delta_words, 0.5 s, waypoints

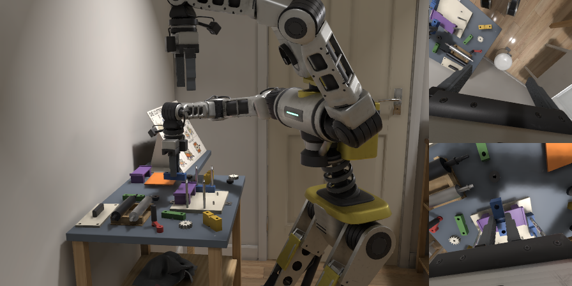R -145 404 1408, -1 100 1, 24 -1 97, 19. L -72 78 1053, 0 100 0, 27 0 -96, 110. Base. Camera 511, -1 21 98, 100 2 0

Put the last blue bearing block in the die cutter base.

R right 80 up 50 near 67 tipaway 0 close 19 L right 0 B500500501
